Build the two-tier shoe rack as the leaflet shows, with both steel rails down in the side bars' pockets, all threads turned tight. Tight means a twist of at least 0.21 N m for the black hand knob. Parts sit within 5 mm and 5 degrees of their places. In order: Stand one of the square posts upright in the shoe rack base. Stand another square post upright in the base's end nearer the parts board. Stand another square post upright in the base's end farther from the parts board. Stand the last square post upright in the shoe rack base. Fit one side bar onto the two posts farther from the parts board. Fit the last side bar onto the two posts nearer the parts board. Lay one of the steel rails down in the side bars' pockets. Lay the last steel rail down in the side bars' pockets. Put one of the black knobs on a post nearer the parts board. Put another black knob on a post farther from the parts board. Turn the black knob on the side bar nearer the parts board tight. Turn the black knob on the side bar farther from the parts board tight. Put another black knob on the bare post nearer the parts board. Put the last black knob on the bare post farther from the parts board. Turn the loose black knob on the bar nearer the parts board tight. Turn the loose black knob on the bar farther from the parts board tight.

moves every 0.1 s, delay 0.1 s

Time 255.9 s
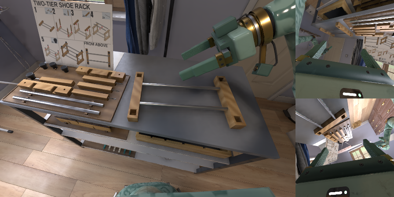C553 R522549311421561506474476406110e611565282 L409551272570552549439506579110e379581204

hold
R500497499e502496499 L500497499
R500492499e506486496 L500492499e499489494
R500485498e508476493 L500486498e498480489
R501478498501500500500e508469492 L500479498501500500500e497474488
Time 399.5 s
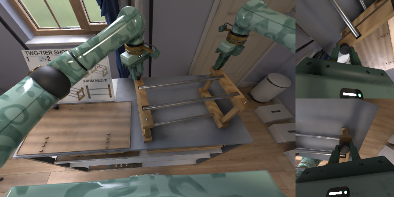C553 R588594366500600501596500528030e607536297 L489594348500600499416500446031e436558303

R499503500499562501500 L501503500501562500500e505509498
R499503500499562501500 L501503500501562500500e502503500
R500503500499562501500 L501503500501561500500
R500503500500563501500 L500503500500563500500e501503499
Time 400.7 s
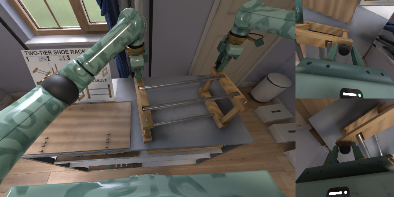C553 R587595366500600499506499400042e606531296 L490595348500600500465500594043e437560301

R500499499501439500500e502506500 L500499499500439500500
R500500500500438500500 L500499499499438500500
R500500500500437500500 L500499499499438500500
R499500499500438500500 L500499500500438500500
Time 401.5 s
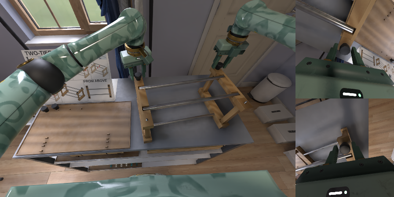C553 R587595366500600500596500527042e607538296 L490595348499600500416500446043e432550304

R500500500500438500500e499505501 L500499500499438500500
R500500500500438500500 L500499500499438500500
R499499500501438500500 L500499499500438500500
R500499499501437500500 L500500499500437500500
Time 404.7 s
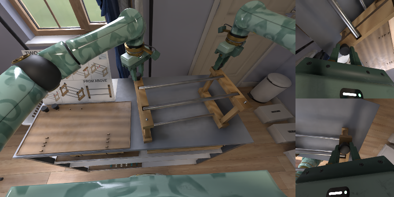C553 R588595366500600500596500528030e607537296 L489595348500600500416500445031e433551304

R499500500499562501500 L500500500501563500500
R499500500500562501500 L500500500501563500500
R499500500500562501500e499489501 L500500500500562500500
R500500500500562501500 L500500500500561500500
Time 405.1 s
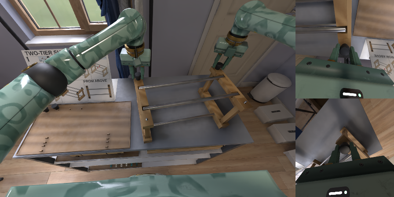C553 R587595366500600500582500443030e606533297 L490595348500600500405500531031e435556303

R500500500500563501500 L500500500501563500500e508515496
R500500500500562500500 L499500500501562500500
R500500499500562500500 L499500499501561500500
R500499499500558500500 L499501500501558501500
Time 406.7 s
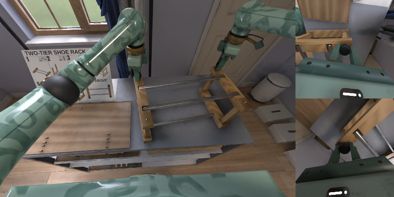C553 R588595366500600500466500406030e605529297 L490595348500600500506500600031e439562301

R499499499500440499500 L500501499500440499500
R500499499500439499500 L500499499499439499500
R500499499500438500500 L500499499499438500500
R500500499500438500500e501506500 L500499499499438500500e494490503
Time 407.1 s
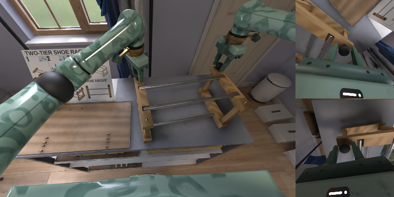C553 R587595366500600500548500413042e607533296 L490595348500600500429500570043e435557302

R500500499500438499500 L500499500500438500500
R500499500500438499500 L500499500500438500500
R500499500500438499500 L500499499500438499500
R500500499500438500500 L500499499499438499500
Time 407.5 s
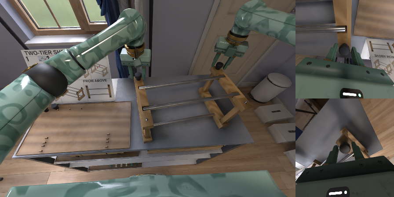C553 R587595366500600500598500483042e607535296 L490595348500600501401500488043e433552303

R500500499500438500500 L500499499499438499500
R500500500500438499500 L500499500499438500500
R500500500500438499500 L500499500499438500500
R499499499500438499500e499504501 L500499499499438499500
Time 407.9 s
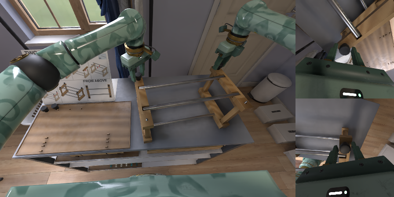C553 R587595366500600500575500567042e607539296 L490595348500600500448500415043e431546304

R499499499500438499500 L500500499500439499500
R500499499500437500500 L500500499499438500500
R500500499500438500500 L501499499499437500500
R500500500500439500500 L501499500499438499500
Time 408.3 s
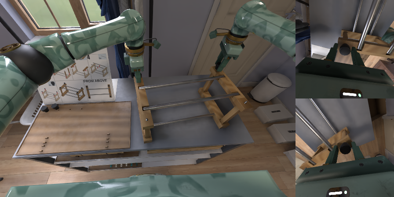C553 R587595366500600500495500600042e607542296 L490595348500600500534500406043e430541305

R500500500501438499500 L500499499499439499500
R500499499501438499500 L499499499499439500500e500489500
R500499499500438499500 L500499499499438500500
R500500500500439499500 L501500499499438500500
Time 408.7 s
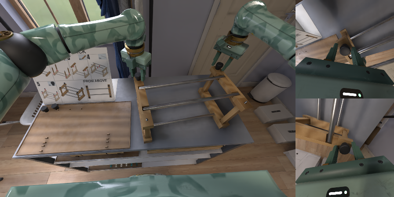C553 R587595366500600500419500559042e606545296 L490595348500600500594500467043e430535305

R500500500500438500500e499504500 L501499500500438499500
R500499499500438500500 L500499500500438499500
R500499499500437499500 L500499499499437499500
R499500499500445499476 L500499499499446500477
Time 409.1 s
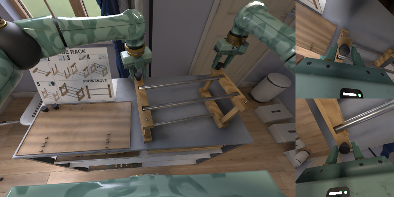C553 R587595366500600500404500474042e605548296 L490595348500600501585499553043e431529305

R500500500500487500500 L500499499500487500500
R500499500500531501500 L499499499500531500500
R500499499500556501500 L499499499501556500500
R499499499500562500500 L499500500501562500500
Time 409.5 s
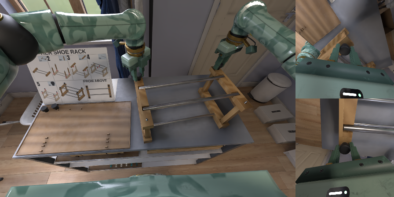C553 R587595366500600500404500473030e605547296 L490595348500600500584500554031e431531305

R499499499500562500500 L500500500501562500500
R500499500500563501500 L500500500501563500500
R500499500500562501500 L500500500501562501500
R500499500500562501500e503489498 L499500500501562501500
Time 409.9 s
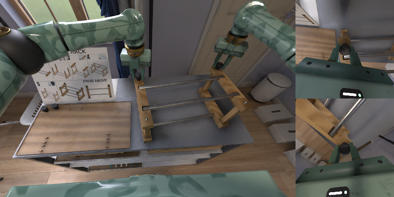C553 R587595366500600500418500558030e606545296 L490595348501600500595499468031e430537305

R499499499501562500500 L499500500501562501500
R500499499501563500500 L499500500502562500500
R499499500500562501500 L499500500502562501500
R500499500500562501500 L499500500502562501500
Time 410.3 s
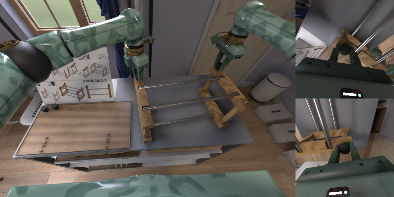C553 R587595366500600500494500600030e606541296 L490595348501600499535499406031e430543305

R500499500500562500500 L500500500502562501500
R500499499501561500500 L500500500502561500500
R500499499501562500500 L500500500502562500500
R500499500500563501500 L500500500502563500500
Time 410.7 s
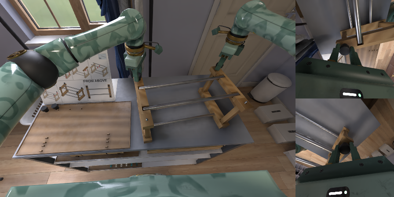C553 R587595366500600500574500567030e607538296 L490595348500600499448499414031e432549304

R500499500500562501500e499490502 L500500500502562500500
R499499500500562500500 L500500500501562499500
R499499499500561500500 L500500500501561499500
R499499499500562501500 L500500499501562500500
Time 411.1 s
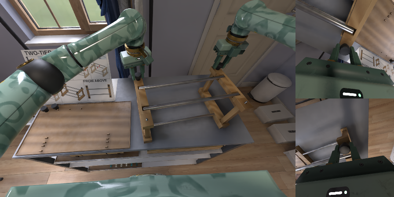C553 R587595366500600500599500484030e606535296 L489595348500600500401500487031e433554303

R500499499501562501500 L500500499501562500500
R500499499500562501500 L500500499501562500500
R499499499500562501500e498489500 L500501500501562500500e509515496
R499499500500562501500 L499501500501562500500
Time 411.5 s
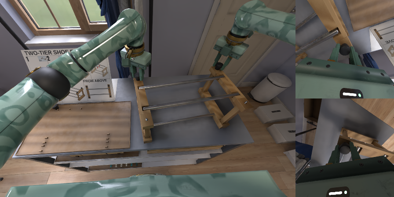C553 R587595366500600500549500413030e606531296 L490595348500600500428500569031e436559302

R499499500501562500500 L499501500501562501500
R500499500501554500512 L499501500501554501512
R500499500500513500500 L499501500500513501500
R500499500500468500500 L500500500500468500500e497496501
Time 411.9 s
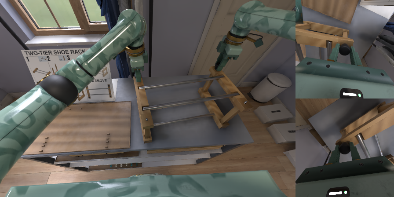C553 R587595366500600500473500404042e605529297 L490596348500600500498500600043e438562301

R500500499500444500500 L500499499500444500500
R501500499500439499500 L500499499500439500500
R500499499500439499500 L500499499500439500500
R500499500500438500500 L500499500500438499500
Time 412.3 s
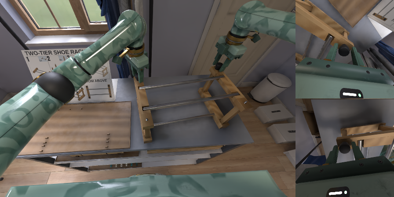C553 R587595366500600500548500412042e606533296 L490596348500600500429500570043e435558302

R500500499500438500500e502505498 L500499500499438499500
R500500499500438500500 L500499499499437499500
R499499499500438499500 L500499499499438500500
R500499500500438499500 L500499500499439500500e496490501
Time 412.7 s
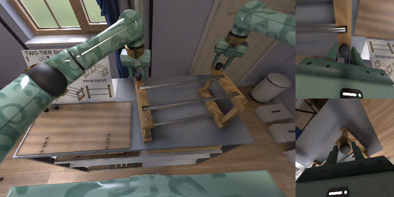C553 R587595366500600500598500483042e607536296 L490596348500600500401500487043e432552303

R500500500500438499500 L500499500499438499500
R500500499500438500500 L500499499500438500500
R500500499500437500500 L500499499500438500500
R500499499500438499500 L501499499499438499500
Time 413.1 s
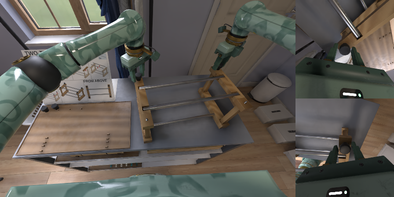C553 R587595366500600500575500566042e607539296 L490596348500600501447500415043e431547304

R500499500500438499500 L500499499499438499500
R499500500500438500500 L500499500499438500500
R500500499500438500500e500504500 L500499499499438500500
R500499499501438499500 L501499499499438499500
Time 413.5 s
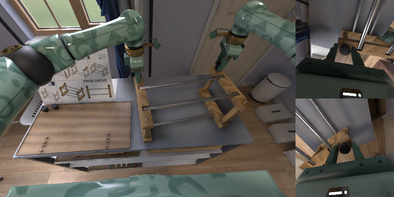C553 R587596366500600500494500600042e606542296 L490596348500600500534500406043e431541305

R500499499501439499500 L500499499499439499500
R500500499500438499500 L500499499499438499500
R500500500500438499500 L500499500499438500500
R500500500500439500500 L500499500499439500500
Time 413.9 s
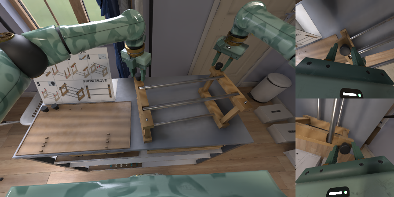C553 R587595366500600500419500559042e606545296 L490595348500600500594500467043e430535305

R500499500500438500500 L500499499499438500500
R500499499500438499500 L500500499500438499500
R500499499500438499500 L500499499500439499500
R499500499500442500500 L500499499499443499500
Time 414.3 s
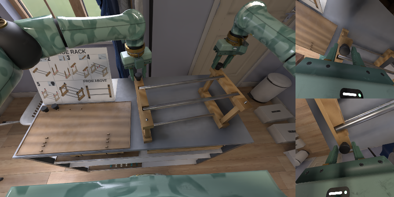C553 R587595366500600500404500474042e605549296 L490596348500600501585499553043e431529305

R500500500500463500500 L501499499499462500500
R500500500500486500500
L500499500500498500500
R500499499
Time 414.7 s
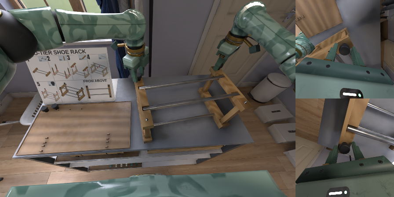C553 R587596366500600500424500435042e604550296 L490595348500600500553500585043e432527305

hold
hold
R500499500500524500476e502494500 L500500499500525500477
R501499500500548500500 L500499498500549500500
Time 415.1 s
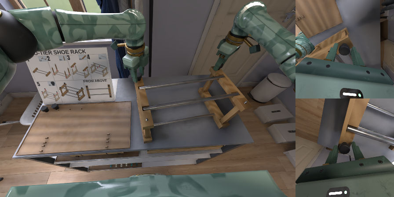C553 R587595366500600500422500437042e605549296 L490595348500600500556500583040e432528305

R501499499500560500500 L499499499501560500500
R500499499500561500500 L499500499501561500500
R500499499500562500500 L500499499501561501500
R500499499500562500500 L500499499501562501500
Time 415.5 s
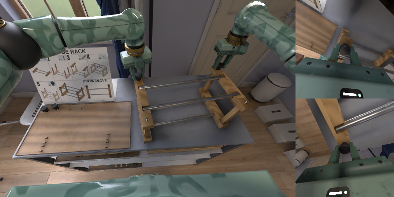C553 R587595366500600500401500517030e606546296 L490595347500600500599500512031e430534305

R500499499500562500500 L499499500501563500500
R500499499500562500500 L499500500501562500500
R500499499500563500500 L500500500501563501500
R500499499500562500500e501489500 L500500500501561501500
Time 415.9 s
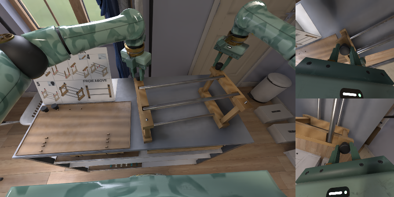C553 R588595366500600500452500588030e606543296 L490595347501600500571499430031e430540305

R500499500500562500500 L499500500501562501500
R500499500500562500500 L499500500502562500500
R499499500500562500500 L499500500502562500500
R499499499501562500500 L500500500502562500500
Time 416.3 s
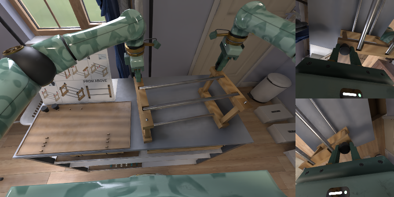C553 R588596366500600500538500592030e606540296 L490596348500600499490499401031e431546304

R500499499501562500500 L500500500502562500500
R500499500501562501500 L500500500502562500500
R500499500501563501500 L500500500502563499500
R500499500500562500500e500489499 L500500499501562499500
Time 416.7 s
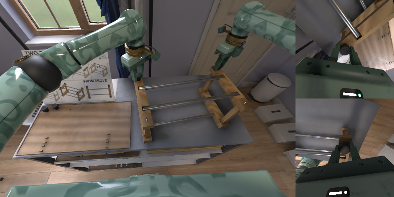C553 R588596366500600500596500528030e607538296 L489596348499600499416499445031e433551304

R500499500500563500500 L501500499501563499500
R500499500500563500500 L501500500501562499500
R500499499501562500500 L500500500501562499500e507516497
R500499499501562501500 L500500499501563499500
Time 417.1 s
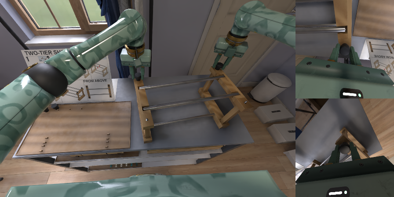C553 R588596366501600500582499442030e606533296 L490595348500600500405500531031e435557303

R500499499501562501500 L500500499500562500500
R500499500500562501500 L500500499500561500500
R499499500500562500500e496489502 L500501499500561500500
R499499500501554500512 L500501499500555500512
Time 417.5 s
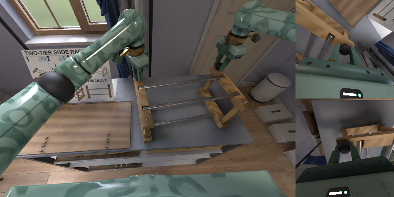C553 R588596366500600499506499400030e605530297 L490595347500600500465500594031e438562301

R500499499501513500500 L499501499500514500500
R500499499500469500500 L500500500500469500500e497496501
R500500500500444500500 L500499500499444500500
R500500500500439500500 L500499499499439499500
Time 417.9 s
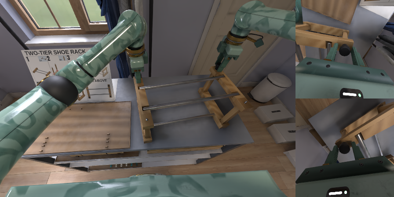C553 R587596366500600500506500400042e606531297 L490596348500600500466500594043e437561301

R501500499500439499500 L500499499500438500500
R500499499500439499500 L500499499500438500500
R500500499500438500500 L500499500500438500500e494490502
R500500500500437500500 L500499500499438499500
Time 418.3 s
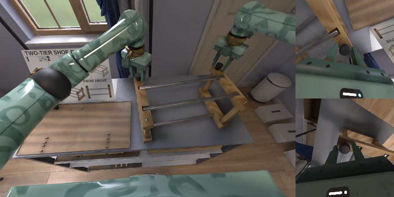C553 R587596366500600500581500441042e607535296 L490596347500600500406500533043e434556303

R500499500500437499500e500505500 L500499499499438499500
R500499499500438499500 L500499499500438500500
R499499499500439500500 L500499499499439500500
R500500499500438499500 L500499500499438500500
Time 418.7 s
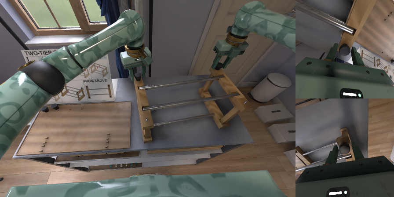C553 R588596366500600500596500527042e607538296 L490596347500600500415500447043e432550304

R500500500500439499500 L500499500499438500500
R500500500500438499500 L500499499499438500500
R500499499500438499500 L500499499500439500500
R500499499500438500500e500505500 L500499499500438500500
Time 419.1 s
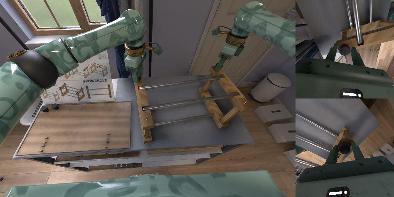C553 R588596366500600500540500592042e607541296 L490596348500600500488500401043e431544305

R500500499499438499500 L500499499499438500500
R500499500500438499500 L500499500499438499500
R499499500500438499500 L501499500499438499500
R500500499500438500500 L500499499499438500500
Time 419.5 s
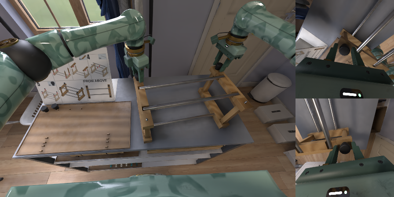C553 R588595366500600500452500588042e606544296 L490596348500600500571500429043e430538305

R500500499500439500500 L501499499499439500500
R501500499500439500500 L500499499500439500500
R500499500500437499500e499504500 L500499499500438500500
R500499500500438499500 L500500499499438500500
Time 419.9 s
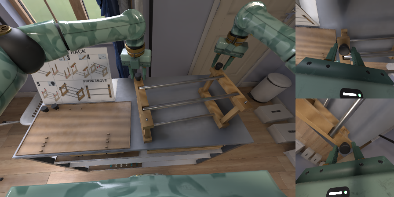C553 R588596366500600500402500518042e605547296 L490595347500600500599500511043e431532305

R499499500500438500500 L500500499499438499500
R500500499500446500476 L500499500500446499477
R500500499500486500500 L500499500500487500500
R500499499500531500500 L500499499500531500500
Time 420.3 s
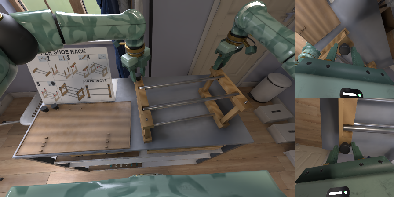C553 R588595366500600500417500444030e605549296 L490595348500600500563500578031e432528305

R500499499500555500500 L500499499500555500500
R499499499500561500500 L499499499501561500500
R500499499500561500500 L499499500501561500500
R500499499501561501500 L499499500501560500500
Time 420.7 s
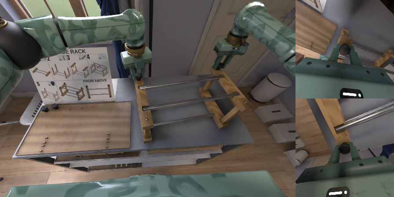C553 R587595366501600500401501517030e606546296 L490595347500600500599500512031e430534305

R500499500501561501500 L500499500501560500500
R500499500500561500500e501490500 L500500499501561500500
R499499500500560501500 L500500499501560500500
R500499499501561501500 L500500500501561500500
